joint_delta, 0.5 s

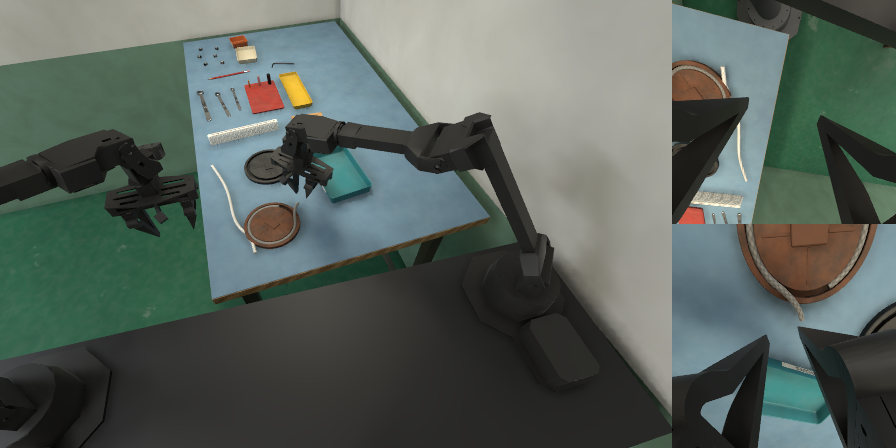R joints 48 39 63 -2 74 90, 427 -70 88, 7 3 -100, 66 75 6, 29. L joints 45 3 102 1 75 47, 313 208 176, -2 -1 -100, -4 100 -1, 66. Camera -136 -18 698, 58 -14 -80, -24 -97 0

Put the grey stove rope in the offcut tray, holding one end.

R497584448499470499499
